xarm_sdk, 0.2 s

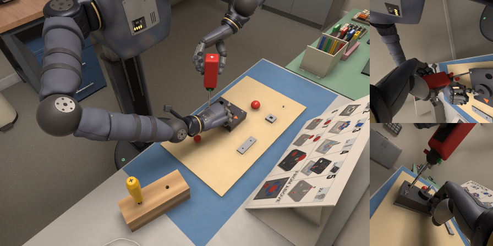R 475 22 900, 12 58 -81, 17 79 59, 0, tips 21 44 80, 17 48 125, 7 43 74, -10 40 67, -22 39 60. L 393 34 1065, 47 -52 -71, 77 64 4, 37, tips 15 -19 124, 21 -71 125, 4 -71 125, -12 -71 122, -28 -69 109. Base. Camera 819 -462 1585, -48 42 -77, 70 71 -5
right.set_servo_cartesian([474.5, 21.6, 900.5, 143.8, 0.1, 168.1])
right.set_gripper_position(0)
right.move_thumb(20.9, 43.8, 80.3)
right.move_index(17.1, 48.4, 124.7)
right.move_middle(6.6, 43.4, 74.4)
right.move_ring(-10.1, 40.4, 66.6)
right.move_little(-22.4, 38.8, 59.9)
left.set_servo_cartesian([393.4, 34.5, 1065.2, 177.0, 44.6, 127.9])
left.set_gripper_position(329)
left.move_thumb(15.3, -19.0, 124.3)
left.move_index(21.2, -71.1, 125.5)
left.move_middle(4.0, -71.0, 125.4)
left.move_ring(-12.1, -70.5, 121.8)
left.move_little(-27.6, -68.9, 109.5)
base.move(0.0, 0.0, 0.0)

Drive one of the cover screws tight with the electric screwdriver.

right.set_servo_cartesian([474.6, 21.8, 896.2, 144.3, 0.0, 167.9])
right.set_gripper_position(5)
right.move_thumb(20.8, 43.9, 80.3)
right.move_index(16.3, 49.5, 124.8)
right.move_little(-22.1, 38.0, 60.6)
left.set_servo_cartesian([393.8, 34.8, 1060.4, 177.0, 44.6, 127.9])
left.set_gripper_position(198)
left.move_thumb(12.1, -38.3, 120.2)
left.move_index(21.0, -61.5, 123.4)
left.move_middle(4.1, -66.0, 124.1)
left.move_ring(-12.6, -68.1, 121.1)
left.move_little(-27.0, -66.9, 109.3)
base.move(-0.1, 0.0, 0.0)
